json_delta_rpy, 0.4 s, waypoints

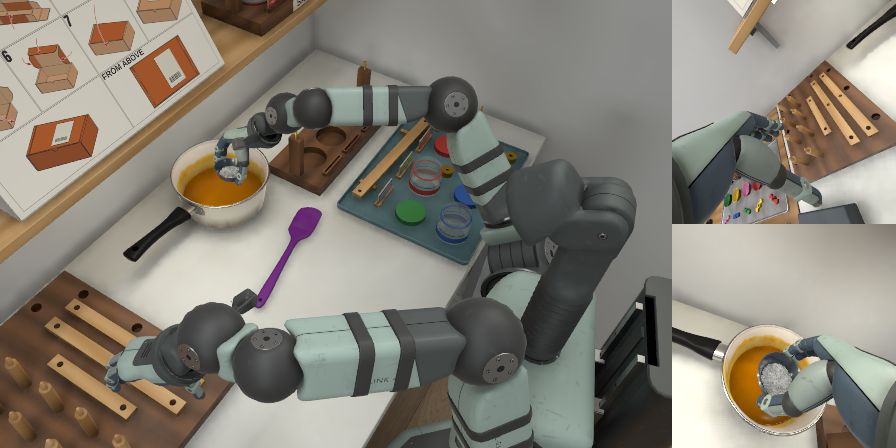R 637 -255 129, 17 32 -93, 81 -58 -5, 50, tips 13 9 104, 20 72 105, 5 71 105, -9 35 47. L 513 231 250, 0 0 -100, -100 0 0, 81, tips 13 10 103, 18 -89 104, 3 -89 105, -11 -90 102. Base. Camera 225 520 971, 16 -64 -76, -96 -28 3

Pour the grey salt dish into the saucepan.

{"right": {"position": {"x": 7.9, "y": -2.2, "z": 13.0}, "rotation": {"roll": 15.4, "pitch": -4.2, "yaw": -5.7}, "grip": 0.44, "thumb": {"thumb_x": 0.7, "thumb_y": 16.5, "thumb_z": -1.7}, "index": {"index_x": -0.5, "index_y": -9.3, "index_z": 0.2}, "middle": {"middle_x": 0.0, "middle_y": -10.7, "middle_z": -1.9}, "ring": {"ring_x": 0.0, "ring_y": 0.0, "ring_z": -0.1}}, "left": {"position": {"x": -0.2, "y": -0.7, "z": 0.3}}, "base": {"forward": 0.0, "left": -0.1, "turn_left": 0.0}}
